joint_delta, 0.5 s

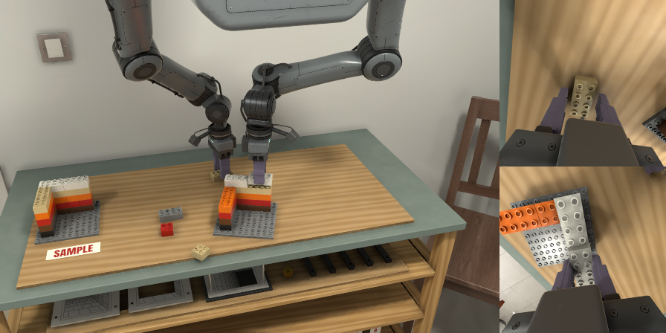R joints 20 19 -78 96 -71 -66 80, 184 -27 123, 0 0 -100, 92 -38 1, 31. L joints 35 6 -77 49 -49 -40 29, 385 37 35, 0 0 -100, -99 -14 0, 46. Torso joints 698. Base. Camera -861 287 787, 83 -23 -50, -27 -96 -1

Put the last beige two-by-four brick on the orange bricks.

R505502486490537508473469 L499493497483509507491458 B500500500
